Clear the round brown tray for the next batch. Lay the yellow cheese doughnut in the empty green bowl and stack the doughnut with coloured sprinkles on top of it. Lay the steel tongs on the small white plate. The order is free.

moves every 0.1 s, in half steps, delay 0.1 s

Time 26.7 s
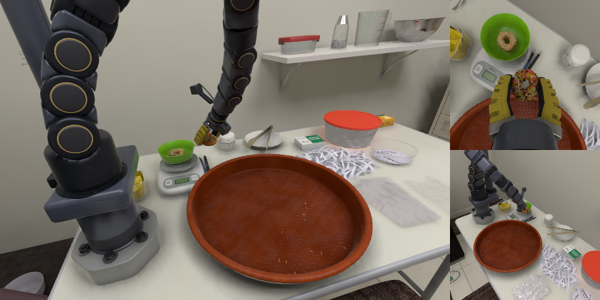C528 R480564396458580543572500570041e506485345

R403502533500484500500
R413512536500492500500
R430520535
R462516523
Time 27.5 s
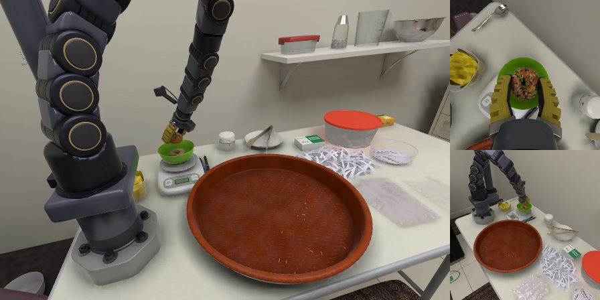C528 R455567405452580536561500579041e497487364

hold
R500512500
R499534498
R497546497
R497542497
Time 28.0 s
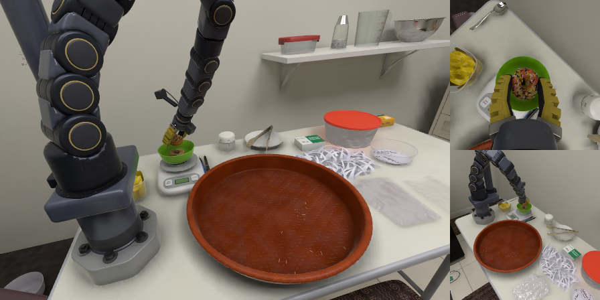C528 R455570405452580536561500579041e498491365

R497528499500500500513
hold
R500502500
R500500500
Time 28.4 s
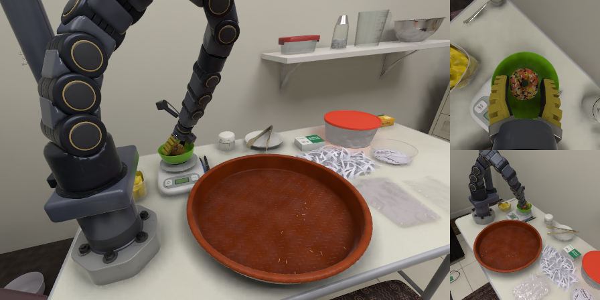C528 R455576405452580536561500579055e500497367

hold
hold
R500474500
R502446499500500500532
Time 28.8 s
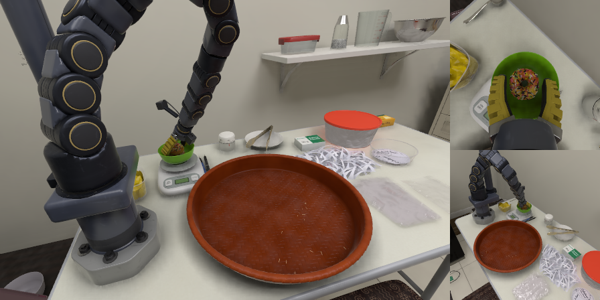C528 R455575405452580536561501579056e500497367

R511428495
R519424489
R527424482
R535430476e494444437
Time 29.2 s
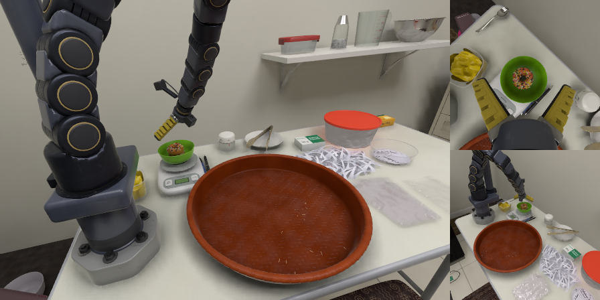C528 R458560403452580536561500579088e496483361

R536442473
R531456476
R517476484
hold
